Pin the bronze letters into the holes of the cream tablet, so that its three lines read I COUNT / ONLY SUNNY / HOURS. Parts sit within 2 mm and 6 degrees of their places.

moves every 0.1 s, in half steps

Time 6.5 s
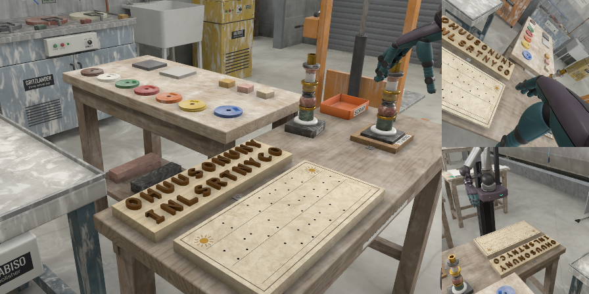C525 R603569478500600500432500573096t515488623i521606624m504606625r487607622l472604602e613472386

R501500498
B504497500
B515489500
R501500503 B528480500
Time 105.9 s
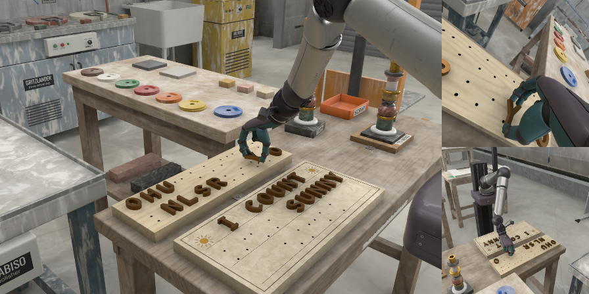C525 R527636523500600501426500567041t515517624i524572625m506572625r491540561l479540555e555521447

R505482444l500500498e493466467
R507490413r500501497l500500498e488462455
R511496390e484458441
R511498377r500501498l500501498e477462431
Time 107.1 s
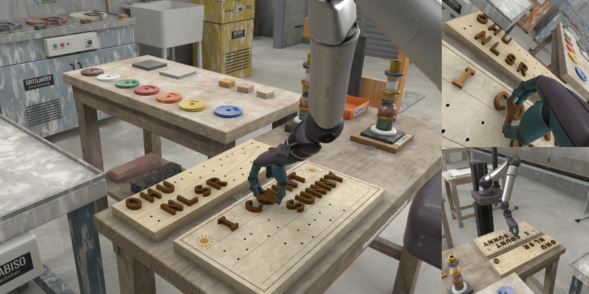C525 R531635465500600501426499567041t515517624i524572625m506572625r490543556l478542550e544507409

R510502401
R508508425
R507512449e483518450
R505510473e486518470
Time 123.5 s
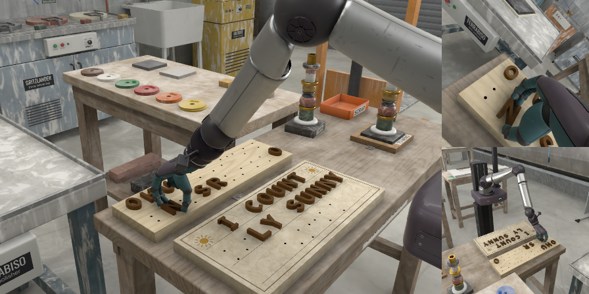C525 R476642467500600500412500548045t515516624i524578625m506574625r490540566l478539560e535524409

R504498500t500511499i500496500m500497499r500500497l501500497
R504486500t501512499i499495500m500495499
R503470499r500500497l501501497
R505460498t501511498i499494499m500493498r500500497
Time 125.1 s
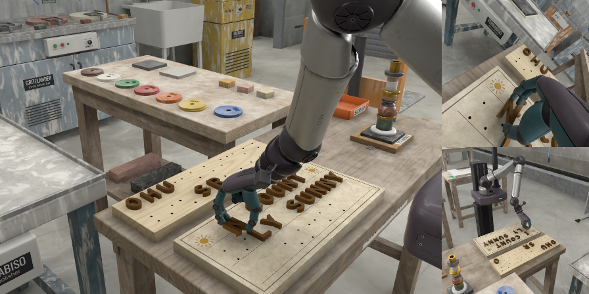C525 R514635438499600500412499548042t515518624i524576625m506573625r490543556l478542551e540513377

R545512467
R526510485
R513506493
hold
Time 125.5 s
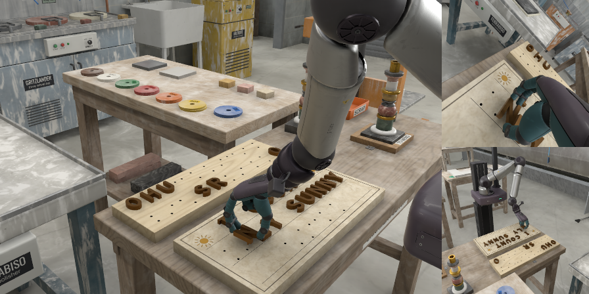C525 R518637435500600500412500548042t515518624i524576625m506573625r490543556l478542551e540515373

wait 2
R503500499500504500500
R501504498500508500500
R502508496500508500500
R501510498
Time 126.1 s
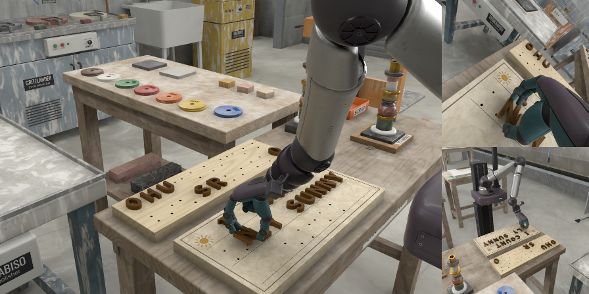C525 R518638435500600500414500551042t515518624i524576625m506573625r490543556l478542551e540516372

R503512499
R503512499
R504512500
R503512499
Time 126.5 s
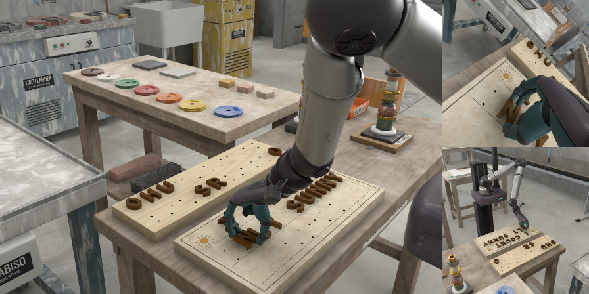C525 R518640435500600500414500551042t515518624i524576625m506573625r490543556l478542551e539518371

R502512501
R502512501
hold
hold
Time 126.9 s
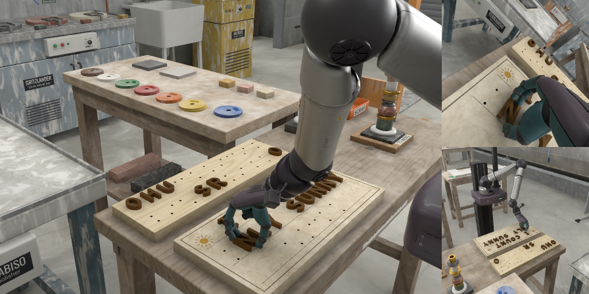C525 R518642435500600500414500551042t515518624i524576625m506573625r490543556l478542551e538521371

R503498499
hold
Rt500512499
hold
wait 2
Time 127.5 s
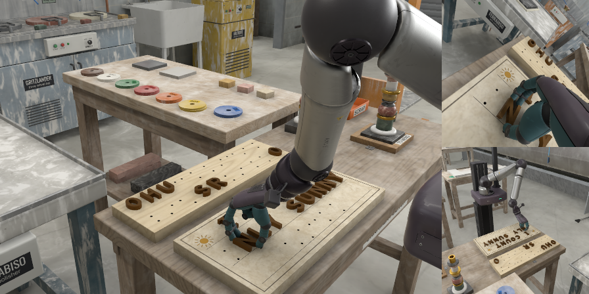C525 R518642435500600500414500551042t514518625i524576625m506573625r490543556l478542551e538520371

Rt500507499i499497500m500497499
R503498499t500501500i500499500m500499500
Rt500498500i500502500m500502500
R503494499t500496500i500504500m500504500
R502482501t500494500i500506500m500508500r500499502l500499501
R502470501t501496500i500504500r500498504l500499504
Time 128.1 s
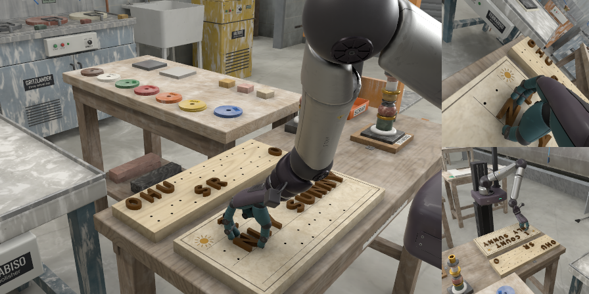C525 R518641435500600500414500551051t514513625i524580625m506578626r490543556l478541551e538520371

R501468503i500501500r500497505l500499503
R495476504500502500500r500499506l501499505
R476484515
R452488527500504500500r500501503l500500503
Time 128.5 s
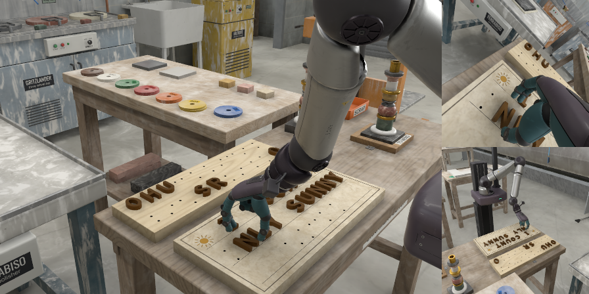C525 R516637436500600500414500552055t515511625i524582625m506582626r490541563l478540556e540515372

R424492541500506500500t500501500r500500502l500500502
R402496552500510500500r500500502e491492559
R389498559500510500500e489496576
R386498562500510500500r500499501l501500501e490498587
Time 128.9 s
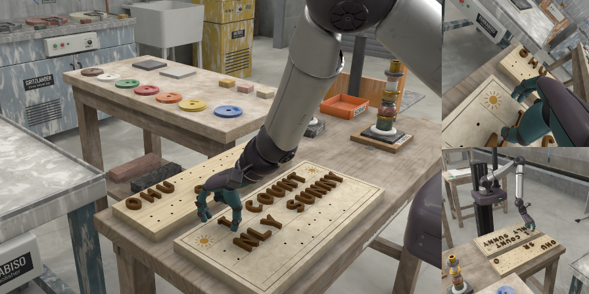C525 R501636444500600500417501556055t515512625i524582625m506582626r490541565l478540558e539513381

R386496562502510501500e492500596
R387496560502510501500l500499501
R387496560501510503500
R388498561501508503500
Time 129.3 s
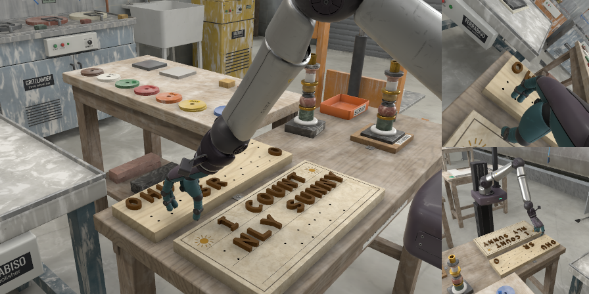C525 R481636454501600500420501560055t515512625i524582625m506582626r490540566l478539560e539513400

R386496562501508503500e521532665
R388494563502510501500l501500500e521552656
R398492557499510502500e512566622
R413496549499508502500
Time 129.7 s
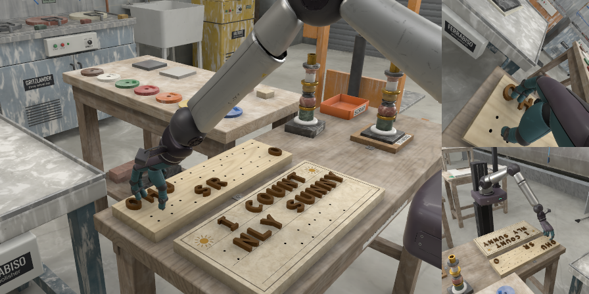C525 R461636465501600500424500565055t515512625i524582625m506582626r490540566l479539560e542520427

R437504534499506502500
R458510523
R478508511
hold
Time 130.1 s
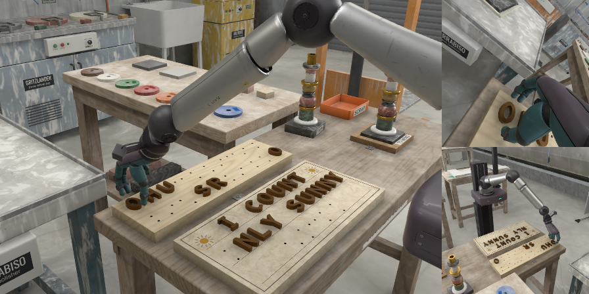C525 R452637470500600500425500567055t515512625i524582625m506582626r490540566l479539560e541530433

hold
hold
R503508499
R502518501
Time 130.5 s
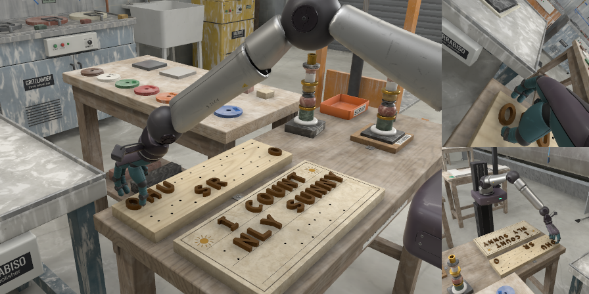C525 R452638470500600500425500566055t515512625i524582625m506582626r490540566l479539560e541530433

R502522501
R502520501t500505500i500495500m500495500
R503514499
Ri500495500m500495500
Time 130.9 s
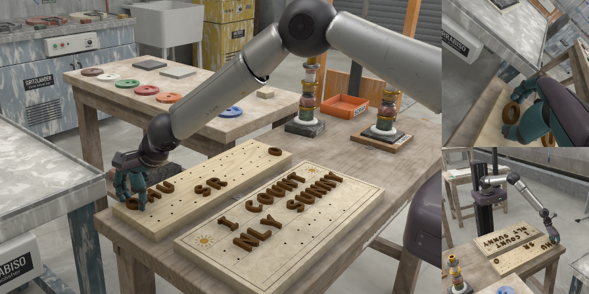C525 R452642470500600500425500567047t515516625i524577626m506578625r490540566l479539560e540533433

Rt500504500i500495500m500495500
Rt500504500i500495500m500495500
Rt500505500i500495500m500495500
Rt500505500i500495500m500495500
Rt500503499i500499499m500499499
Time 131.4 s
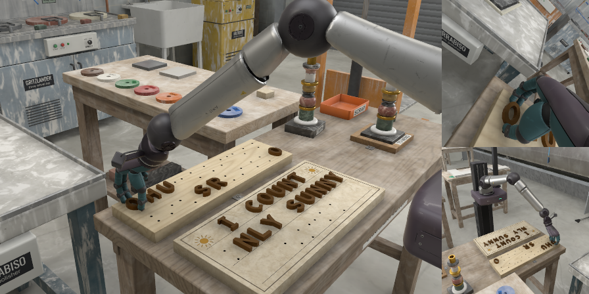C525 R451642470500600500425500566040t515517625i524572626m506572626r490540566l479539560e540533433

Rt500508499i499497499m500497499r500500499l500500499
R504486500t501512498i499496499m500496498r500500497l500500497
R504470500t501513498i499495499m500495499l501500497
R505460498t501513498i500494499m500494498r500500497
R510462494t501510498r500500497l501501497
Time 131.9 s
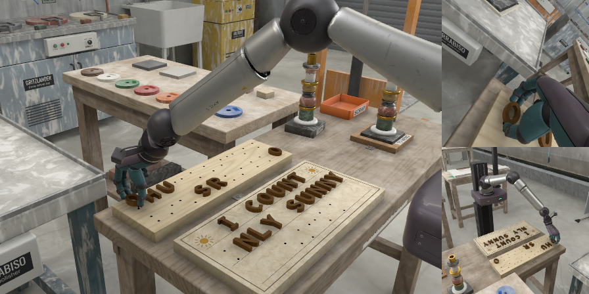C525 R452638470500600500425500567038t515519624i524572625m506573625r490540563l479539557e541531434

R526472480t500509499i500495500m500495499
R546480465t501510498i499495499m500495499r500500497l500500498e502446458
R570490444t501512498i499494499m500494499r500501497l500500498
R588494431l500500498
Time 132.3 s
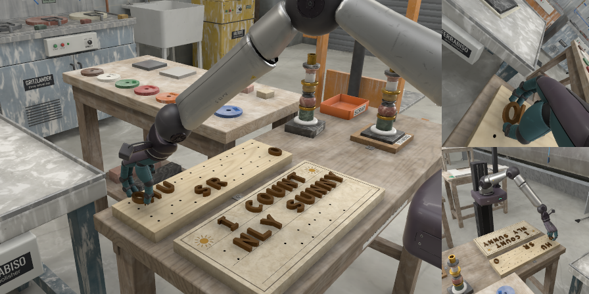C525 R458635465500600500425500566038t515519624i524571625m506572625r490540559l479540554e541522427

R601498425r500501498l500501498
R607500423r500501498
R607500423l500501499e481484309
R606498425
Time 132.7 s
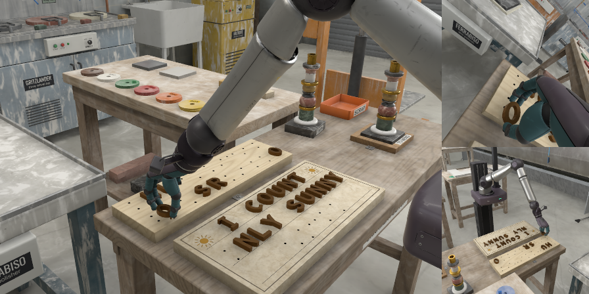C525 R475635451500600500425500566038t515519624i524571625m506572626r490541557l479541552e538514399

R605494426r499501499l500501499
R605496426
R603496426
R600498426e531512381
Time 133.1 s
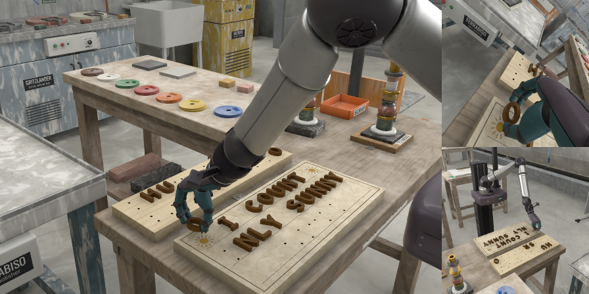C525 R492635438500600500425500566038t515519624i524571625m506572626r490542556l478542551e540517370

R592498433e535510401
R581502441e532510418
R560506455
R541512470
